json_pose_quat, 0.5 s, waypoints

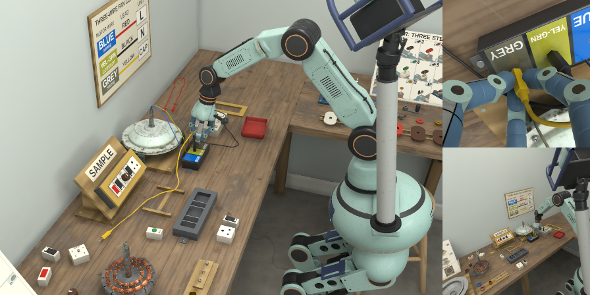R 543 -57 841, 16 12 -98, 77 61 20, 5, tips 0 -10 146, 13 8 147, -6 4 146. Base. Camera 86 1452 1894, 20 -80 -57, -96 -26 3
{"arm": {"position": [0.543, -0.057, 0.841], "rotation": [0.045, 0.436, 0.895, 0.088], "gripper": 0.005, "thumb": [0.000, -0.010, 0.146], "index": [0.013, 0.008, 0.147], "middle": [-0.006, 0.004, 0.146]}, "base": [0.000, 0.000, 0.000]}

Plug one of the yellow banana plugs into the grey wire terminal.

{"arm": {"position": [0.543, -0.056, 0.828], "gripper": 0.028, "thumb": [0.000, 0.016, 0.129], "index": [-0.020, -0.011, 0.120], "middle": [0.023, -0.013, 0.119]}}
